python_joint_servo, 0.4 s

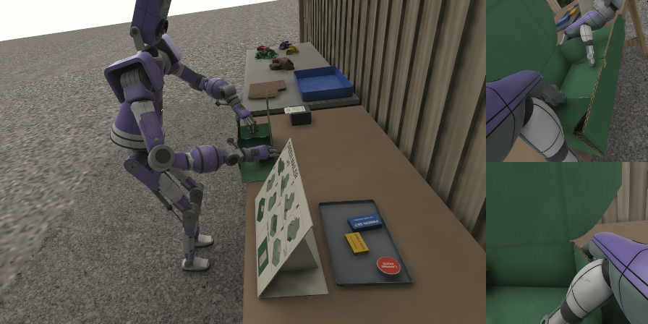R joints 31 36 -37 88 48 -8 33, 524 -112 805, 30 68 -67, 95 -11 30, 96, tips 26 -14 123, 21 100 126, 4 106 125, -13 107 122. L joints 44 49 -50 116 46 -48 3, 422 94 845, 8 -9 -99, -65 75 -12, 96, tips 15 11 123, 21 -102 125, 4 -107 125, -13 -109 121. Torso joints 471. Base. Camera 542 -1317 1532, -9 84 -53, 99 3 -13
right.servo_j([0.550, 0.622, -0.646, 1.533, 0.846, -0.134, 0.578])
right.gripper.move(0.096)
right.move_thumb(0.026, -0.014, 0.123)
right.move_index(0.021, 0.100, 0.126)
right.move_middle(0.004, 0.106, 0.125)
right.move_ring(-0.013, 0.107, 0.122)
left.servo_j([0.769, 0.847, -0.868, 2.022, 0.803, -0.829, 0.050])
left.gripper.move(0.096)
left.move_thumb(0.015, 0.011, 0.123)
left.move_index(0.021, -0.102, 0.125)
left.move_middle(0.004, -0.107, 0.125)
left.move_ring(-0.013, -0.109, 0.121)
torso.move(0.471)
base.move(0.000, 0.000, 0.000)

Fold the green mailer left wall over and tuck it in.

right.servo_j([0.542, 0.602, -0.664, 1.493, 0.817, -0.073, 0.539])
right.gripper.move(0.086)
right.move_thumb(-0.002, -0.005, 0.122)
right.move_index(0.021, 0.092, 0.127)
right.move_middle(0.005, 0.106, 0.125)
left.servo_j([0.803, 0.855, -0.886, 1.990, 0.874, -0.818, -0.023])
left.gripper.move(0.095)
left.move_thumb(0.015, 0.007, 0.124)
left.move_index(0.021, -0.101, 0.125)
left.move_middle(0.005, -0.105, 0.125)
left.move_ring(-0.013, -0.106, 0.122)
torso.move(0.470)
